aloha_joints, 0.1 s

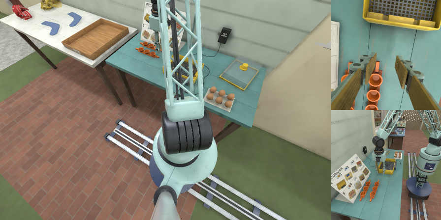R joints 52 42 101 -1 38 -51, 505 -623 115, -2 1 -100, 0 100 1, 49. Torso joints 164. Base. Camera 13 153 736, 24 -43 -87, -87 -50 0
[0.913, 0.737, 1.759, -0.022, 0.663, -0.892, 0.28, 0.164, 0.000, 0.000, 0.000]

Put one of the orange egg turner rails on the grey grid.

[0.871, 0.781, 1.676, -0.004, 0.686, -0.866, 0.28, 0.164, 0.000, 0.000, 0.000]
